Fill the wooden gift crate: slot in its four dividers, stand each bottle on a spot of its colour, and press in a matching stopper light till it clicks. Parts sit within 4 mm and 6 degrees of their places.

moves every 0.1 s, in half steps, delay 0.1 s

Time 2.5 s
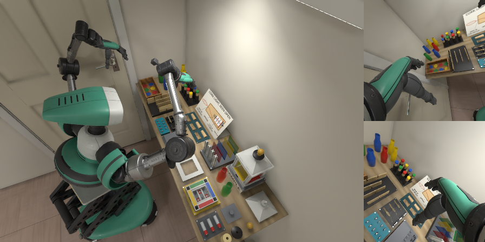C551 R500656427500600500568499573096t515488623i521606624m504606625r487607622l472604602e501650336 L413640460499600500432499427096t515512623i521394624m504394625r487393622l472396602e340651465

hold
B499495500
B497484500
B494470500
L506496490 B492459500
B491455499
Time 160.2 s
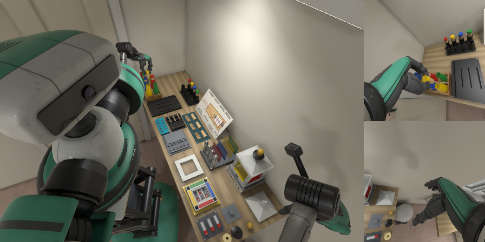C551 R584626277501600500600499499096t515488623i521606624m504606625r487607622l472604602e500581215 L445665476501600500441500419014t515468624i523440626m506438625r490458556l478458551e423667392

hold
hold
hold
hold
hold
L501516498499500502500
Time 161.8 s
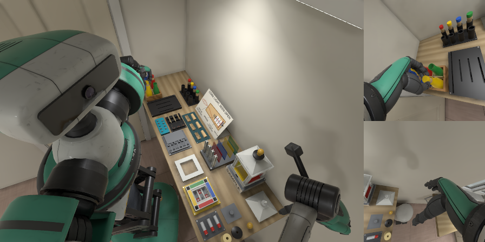C551 R584626277501600500600499499096t515488623i521606624m504606625r487607622l472604602e500581215 L445684475500600499442499419016t515469624i524440626m506438625r490458556l478458551e425670383

L500500500t500501500i499498500m500498500
Lt500502500i499497500m500497500
Lt500504500i500494500m500495500r500500501l500501501
Lt500504500i500494500r500501504
Lm500498500l501502505
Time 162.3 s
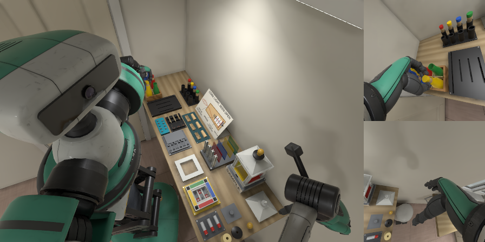C551 R584626277501600500600499499096t515488623i521606624m504606625r487607622l472604602e500581215 L445684475500600499442499419025t515473624i523433626m506433625r490459557l478459552e425670383

L500496500r500501507l501501503
L504480502l501501506
L509464504r500500504
L527464509r500500502l500501504
L547474517r500500502
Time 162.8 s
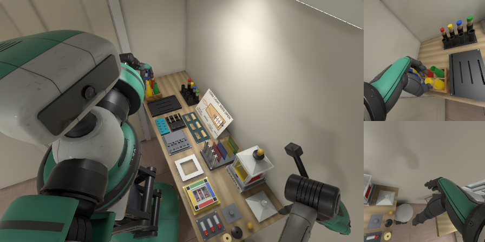C551 R584626277501600500600499499096t515488623i521606624m504606625r487607622l472604602e500581215 L448678476500600499442499419027t514474624i523432626m506432625r490460565l479461558e425669386

L569488526
L589502532
L598510535
L600516536
L602522535501502498500
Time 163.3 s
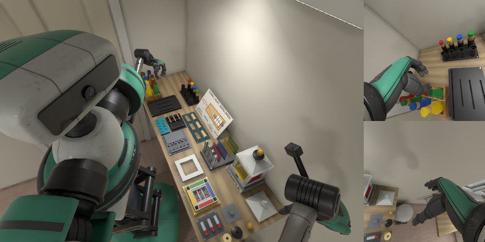C551 R584626277501600500600499499096t515488623i521606624m504606625r487607622l472604602e500581215 L471679485499600498442498419027t514474624i523432626m506432625r490460566l478461560e434668396

L602526535
L600526534503500499500
L600526536
L600528536
L599528534
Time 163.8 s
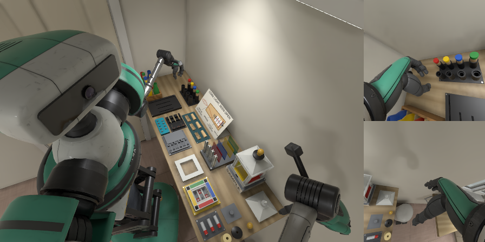C551 R584626277501600500600499499096t515488623i521606624m504606625r487607622l472604602e500581215 L496686493499600499441498419027t514474624i523432626m506432625r490460566l478461560e444665404

L584526528
L564520522
L534512512
L509504504
L500498500
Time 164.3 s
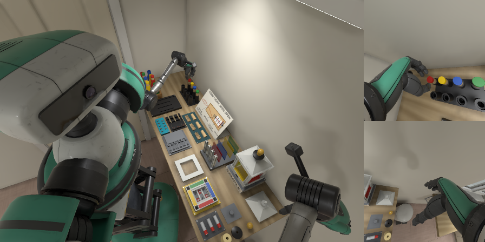C551 R584626277501600500600499499096t515488623i521606624m504606625r487607622l472604602e500581215 L513691499499600499441499419027t514474624i523432626m506432625r490460566l478461560e455660411

hold
hold
hold
hold
L500512500
L503524499
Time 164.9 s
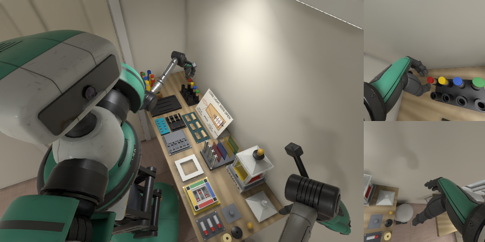C551 R584626277501600500600499499096t515488623i521606624m504606625r487607622l472604602e500581215 L513692499500600499441499419027t514474624i523432626m506432625r490460566l478461560e455660411

L503528499
L501524498t501498500i500504499m500502500
L500518500t501496500i500506499m500504500
L500512500i500505500
Lt500496500i500504500m500504500
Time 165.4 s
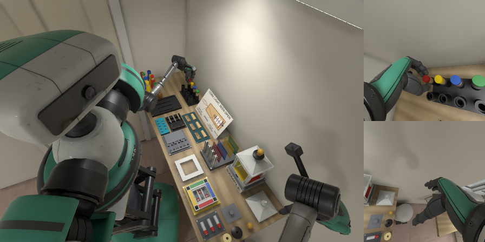C551 R584626277501600500600499499096t515488623i521606624m504606625r487607622l472604602e500581215 L514698499500600499441499419020t515471624i523436625m506435625r490460566l478461560e455661410

Lt500497500i500504500m500504500
Lt500497500i500505500m500504500
Lt500501500m500499500
L500494500t500494498i500501499m500502499
L500468500t501487496i499503498m500505498r500500497l501499498
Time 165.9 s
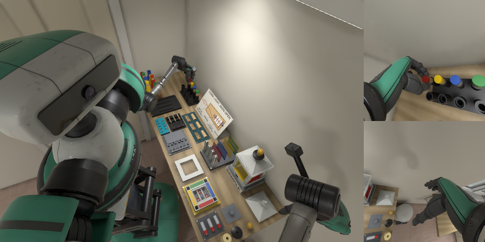C551 R584626277501600500600499499096t515488623i521606624m504606625r487607622l472604602e500581215 L514697499500600499441499419017t515471624i524440626m506437625r490460566l478461560e455661410

L498438499
L498418499t501490497i499505498r500500497l501499497
L496410500m500506498r500500497l501500498
L481420503500502500500t501490497m500507497r500500497l501500498
L464436505t501488497i499506499r500500497l500500498
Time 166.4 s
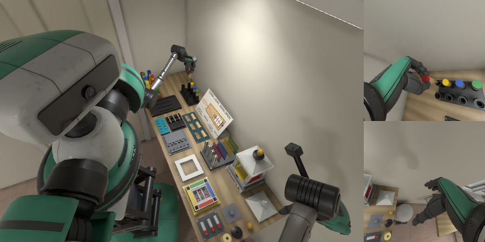C551 R584626277501600500600499499096t515488623i521606624m504606625r487607622l472604602e500581215 L513679499500600500441500419014t515468624i523440625m506438625r490460562l479460556e456658413

L437450507500500500500r500500497l500500498
L414460510m499507497l500500498
L398472512t501486496i499506498r500499497l500499498
L391480512t501485495i499507497m499508496l500499498
L390488511t501484495i499508497m500509497l500499498
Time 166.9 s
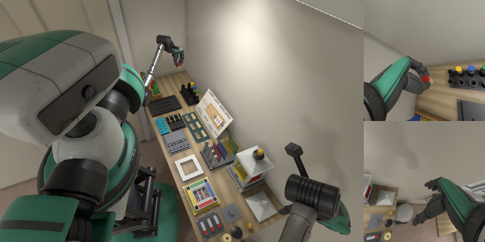C551 R584626277501600500600499499096t515488623i521606624m504606625r487607622l472604602e500581215 L489667502500600500441500419014t515468624i523440625m506438625r490459558l478459553e447658415

L390490511r500499499
L390490511l500499499
L390490511500498500500
L390490511r499499499
L390492511
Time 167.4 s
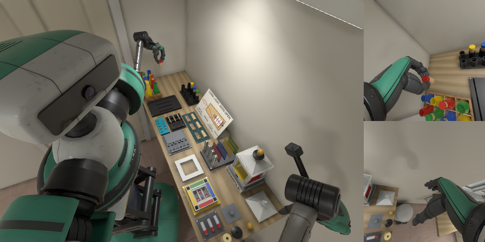C551 R584626277501600500600499499096t515488623i521606624m504606625r487607622l472604602e500581215 L458665505501600500441501419014t515468624i524440625m506438625r490458557l478458551e437657415

L390494511
L394498511
L409504511
L430510508
L462506504
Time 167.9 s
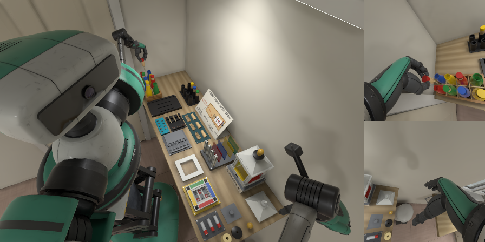C551 R584626277501600500600499499096t515488623i521606624m504606625r487607622l472604602e500581215 L434665508501600500441500419014t515468624i524440625m506438625r489458556l478458551e429653417

hold
L500500500
hold
hold
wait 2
L500514500502498505500
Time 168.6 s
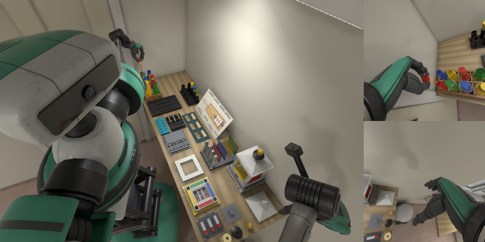C551 R584626277501600500600499499096t515488623i521606624m504606625r487607622l472604602e500581215 L430665509500600500441500419014t515468624i524440625m506438625r489458556l478458551e427652417

L502530501503498508500
L503546499502500505500
L501556498e510516485
L498554499
L498546499500500500500
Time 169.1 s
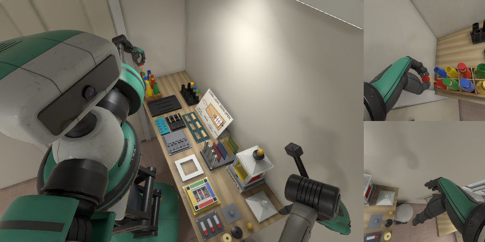C551 R584626277501600500600499499096t515488623i521606624m504606625r487607622l472604602e500580215 L431675509496600501442499419014t515468624i524440625m506438625r489458556l478458551e428656414

L498540499
L500532500t501488497i499505499m500507497r500499500
L502518501t500496499i500502499m500503499
L501506498t500501500i500499500m500499500r500501500
Lt500501500r500501500
